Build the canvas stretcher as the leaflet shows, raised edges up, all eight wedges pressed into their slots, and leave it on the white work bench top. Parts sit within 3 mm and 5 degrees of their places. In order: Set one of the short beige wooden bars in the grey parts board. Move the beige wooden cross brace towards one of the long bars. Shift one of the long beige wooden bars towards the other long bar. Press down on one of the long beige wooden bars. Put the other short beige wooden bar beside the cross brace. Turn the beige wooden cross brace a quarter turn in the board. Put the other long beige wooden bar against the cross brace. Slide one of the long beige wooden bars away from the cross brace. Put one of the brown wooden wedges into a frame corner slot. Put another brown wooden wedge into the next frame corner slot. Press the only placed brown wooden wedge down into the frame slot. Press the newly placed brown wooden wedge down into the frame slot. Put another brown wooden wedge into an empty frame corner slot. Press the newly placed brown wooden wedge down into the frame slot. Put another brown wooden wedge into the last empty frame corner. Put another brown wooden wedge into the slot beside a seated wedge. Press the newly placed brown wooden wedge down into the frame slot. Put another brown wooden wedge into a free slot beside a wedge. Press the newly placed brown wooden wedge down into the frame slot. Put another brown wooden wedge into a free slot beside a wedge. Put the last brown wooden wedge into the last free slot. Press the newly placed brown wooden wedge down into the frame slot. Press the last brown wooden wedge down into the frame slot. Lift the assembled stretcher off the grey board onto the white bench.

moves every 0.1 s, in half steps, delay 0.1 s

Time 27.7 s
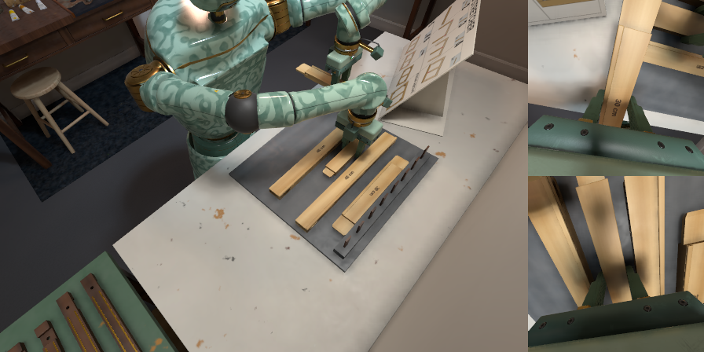C555 R550666384499600500571501430035e480608369 L546647432499600499429499429040e576606496

hold
hold
R500490500
R500476500
R496464501
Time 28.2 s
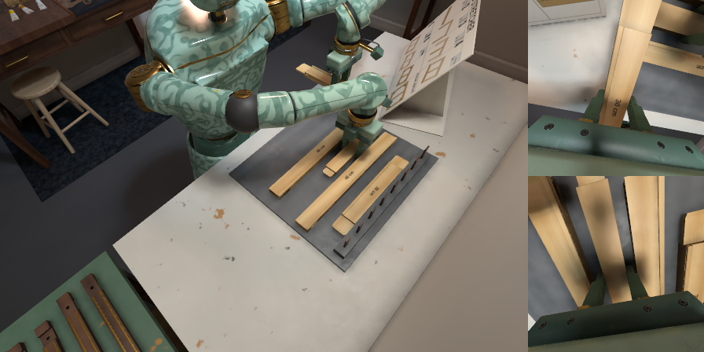C555 R550666384499600500571501430035e481608369 L546647432499600499429499429040e576606496

R487464501
R463468505
R433474512
R405480518
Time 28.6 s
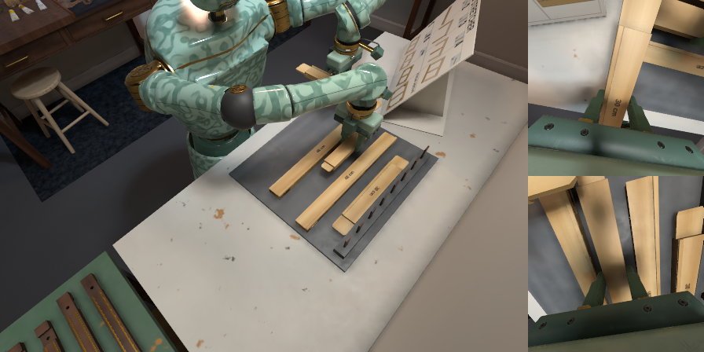C555 R547659385499600500571500430035e478603367 L546647432499600499429499429040e576606496

R387490519e433496423
R382498520e436506432
R390506519503502503500e438506443
R415510516e452504460
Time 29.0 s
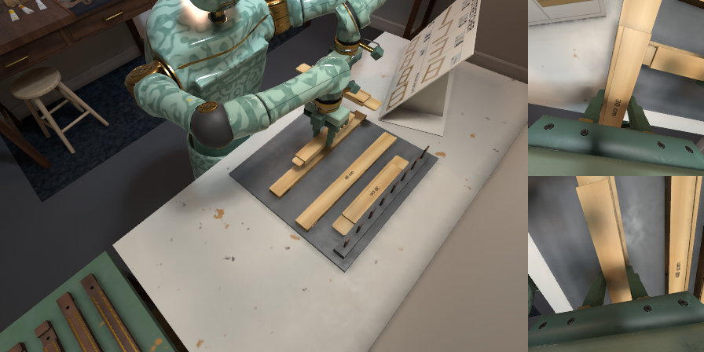C555 R526657389500600499571499430035e465602352 L546647432499600499429499429040e576606496

R446512511e475510477
R474512505
hold
hold
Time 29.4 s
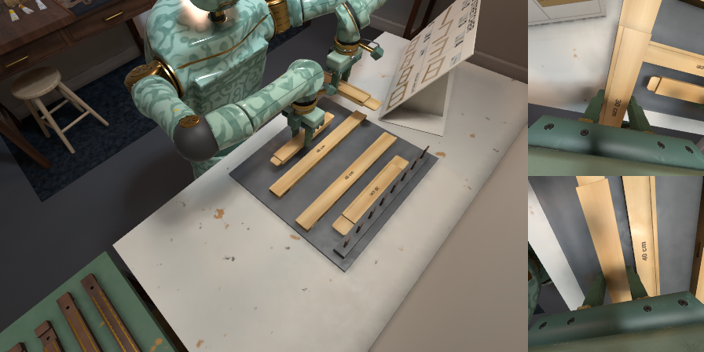C555 R514660391499600500571501429035e458603346 L546647432499600499429499429040e576606496

hold
hold
hold
R499510501
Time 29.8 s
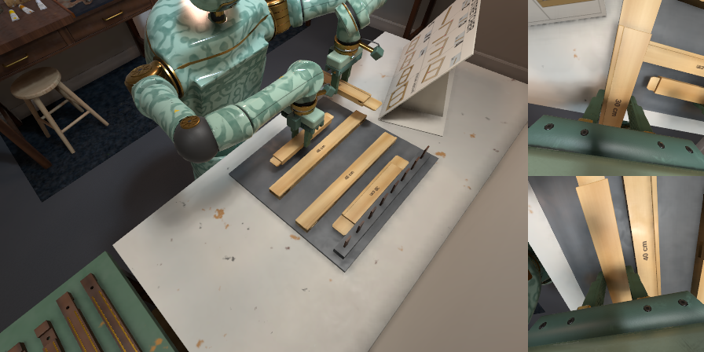C555 R513660391499600500571501429035e458603346 L546647432499600499429499429040e576606496

R497520503499498499500
R497526503
R499526501
R499520501
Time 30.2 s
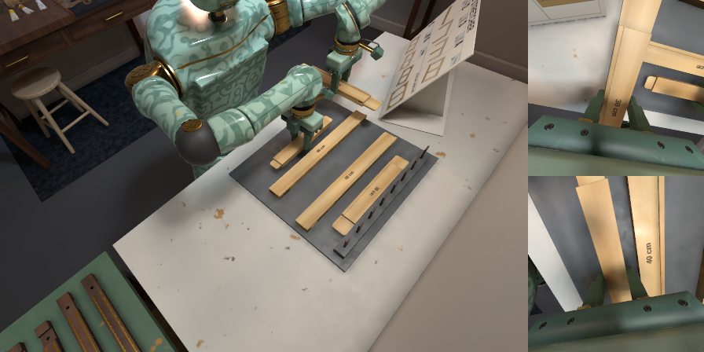C555 R513664391500600500571500430035e458605346 L546647432499600499429499429040e576606496

R499512499
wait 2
R499500501
hold
R499502501500500500510
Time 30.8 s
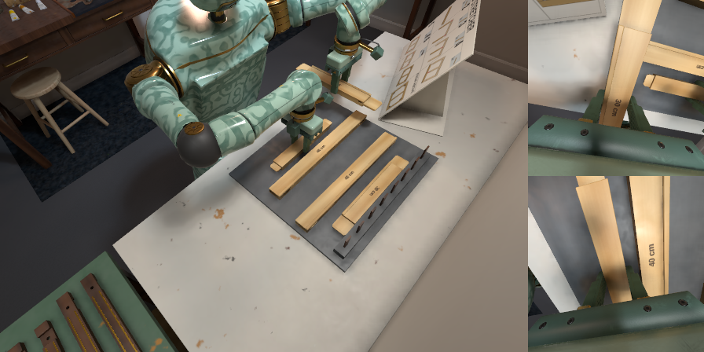C555 R513666391499600500571500430035e459607346 L546647432499600499429499429040e576606496

R499502501500500500508
R500496500
R500474500
R500452500500500500508
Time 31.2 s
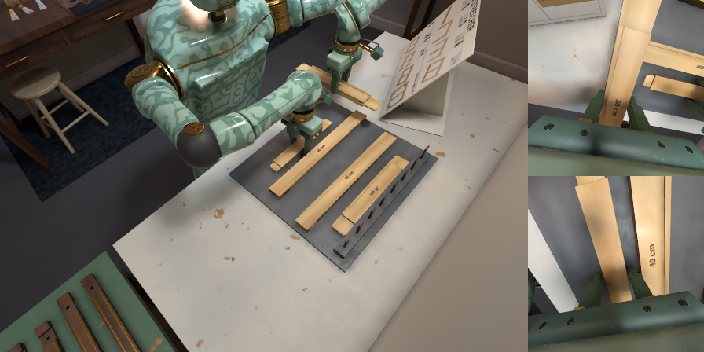C555 R513667391499600500571500430043e459607346 L546647432499600499429499429040e576606496

R503452500
R510462496
R531470480
R550474471
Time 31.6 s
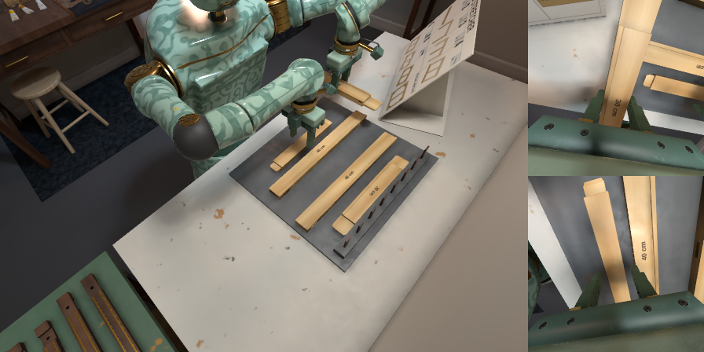C555 R514658391499600500571500430051e458602347 L546647432499600499429499429040e576606496

R555490468
R550510471
R531520480499502499500
R513520493
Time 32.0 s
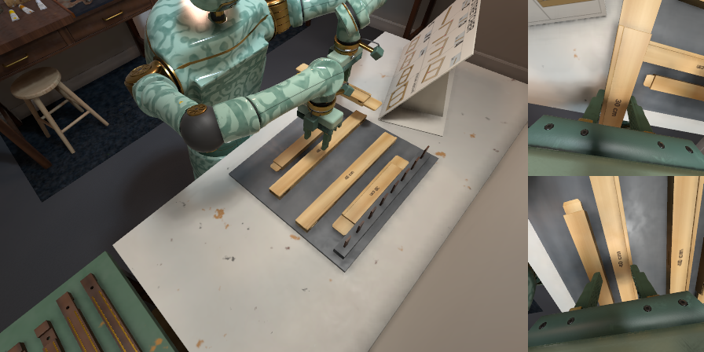C555 R525656384499600500571501430051e462600350 L546647432499600499429499429040e576606496

R501512499
hold
hold
hold
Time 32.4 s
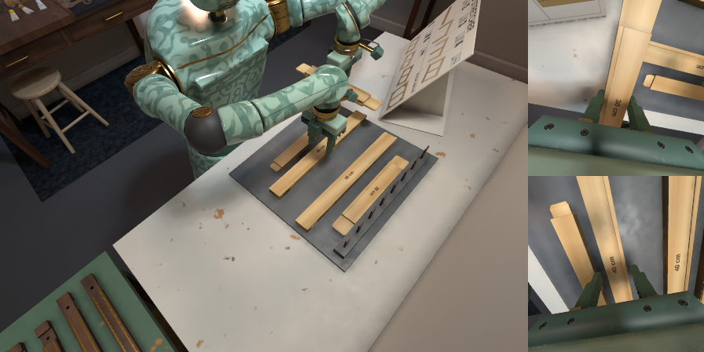C555 R526659383499600500571500429051e463602350 L546647432499600499429499429040e576606496

hold
R499514501
R499530501
R500538500
R500532500
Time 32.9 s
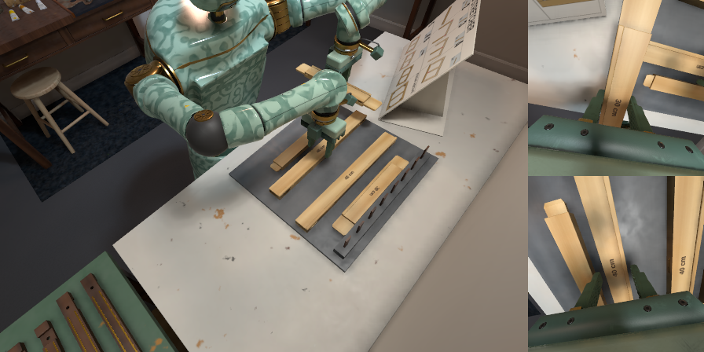C555 R526663383499600500571500429051e463604350 L546647432499600499429499429040e576606496

R499520501
hold
hold
R499498501500498500460
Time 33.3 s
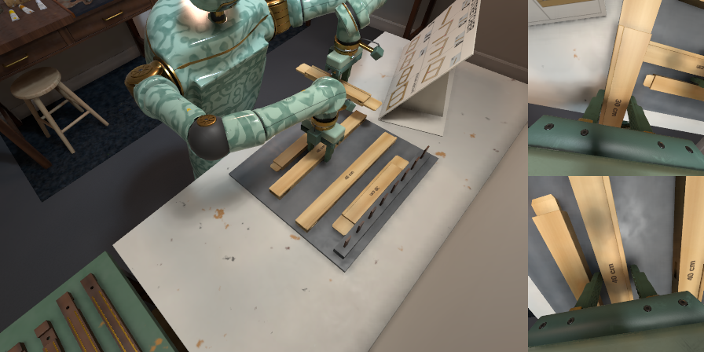C555 R527667383499600500571500429051e464607350 L546647432499600499429499429040e576606496

R499498501500498500460
R500498500500500500460
R500498500500500500490
R499498501500500500490
